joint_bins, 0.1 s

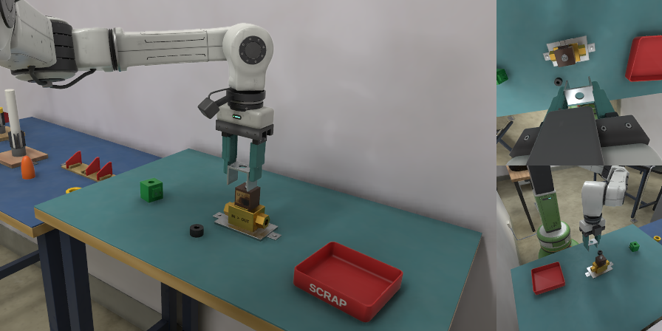R joints -54 75 87 95 -75 -94 -43, 805 31 152, 0 0 -100, 5 -100 0, 48. Torso joints 517. Camera 183 -419 460, 76 54 -36, 59 -81 5

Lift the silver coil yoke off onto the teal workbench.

125 121 135 134 136 131 124 114 128
